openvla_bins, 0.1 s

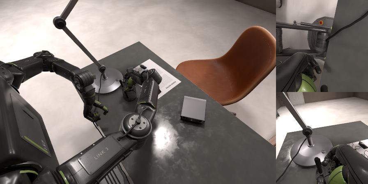R -78 -32 889, -59 58 56, -14 -76 64, 13, tips 17 27 107, 17 67 108, 7 43 73, -10 40 65, -21 39 59. L -169 127 813, 70 64 32, 72 -60 -35, 16, tips 18 -25 106, 17 -69 108, 7 -43 74, -10 -40 66, -22 -39 59. Camera 774, -7 -62 -78

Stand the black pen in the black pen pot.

134 123 121 128 128 128 35 128 128 128 128 128 128 128 128 129 128 128 128 128 128 128 128 128 128 128 128 128 43 128 128 128 128 128 128 128 128 128 128 128 128 128 128 128
